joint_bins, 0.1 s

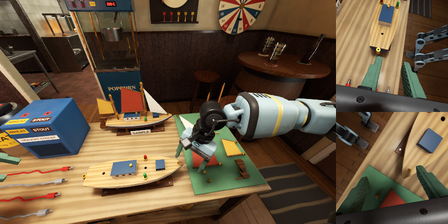R joints 116 43 -99 117 -80 69 -66, 406 -117 159, -14 28 -95, 69 71 11, 82. L joints 115 90 -87 104 134 -82 103, 394 389 270, 0 -71 -71, -100 0 0, 34. Torso joints 426. Base. Head -8 39. Camera 188 -12 585, 77 -10 -63, -13 -99 0

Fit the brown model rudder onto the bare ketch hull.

128 139 127 131 127 136 104 190 128 128 128 128 128 128 128 79 128 128 128 128 128 128
